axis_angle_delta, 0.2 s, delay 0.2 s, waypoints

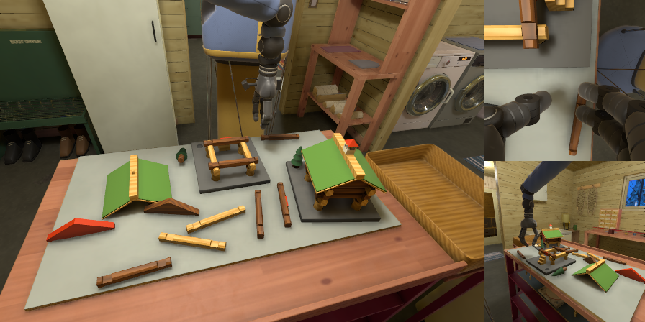R 495 72 136, -1 -1 -100, -98 -20 1, 30, tips 0 -27 177, 15 26 178, -15 25 178. Base. Camera 1296 -6 617, -76 1 -65, -2 100 5

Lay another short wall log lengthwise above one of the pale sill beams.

position: -2.8 4.4 -1.3; rotation: 0.39 -0.17 -0.90 1.7; gripper: 3.1; thumb: 0.0 0.0 0.0; index: 0.0 0.0 0.0; middle: 0.0 0.0 0.0
base: 0.0 0.1 0.0
